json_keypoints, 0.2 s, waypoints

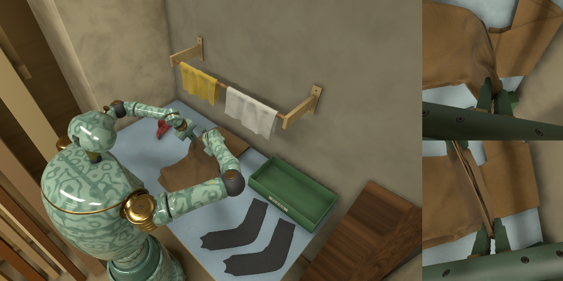R 578 -128 191, 42 24 -87, 91 -9 41, 8. L 569 13 189, 37 -33 -87, 90 -9 42, 6. Base. Camera -116 -703 1158, 53 47 -70, 64 -77 -2
{"right": {"points": [528.1, -157.3, 295.7, 565.5, -126.7, 185.0, 591.3, -129.3, 196.7]}, "left": {"points": [524.8, 52.8, 293.3, 580.8, 12.0, 194.5, 557.4, 14.2, 183.7]}, "base": [0.0, 0.0, 0.000]}

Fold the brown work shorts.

{"right": {"points": [529.3, -157.9, 295.3, 568.1, -127.3, 185.2, 591.2, -129.6, 195.7]}, "left": {"points": [526.2, 53.2, 292.9, 581.5, 12.6, 193.8, 559.7, 14.7, 183.7]}, "base": [-20.7, -0.1, -0.025]}
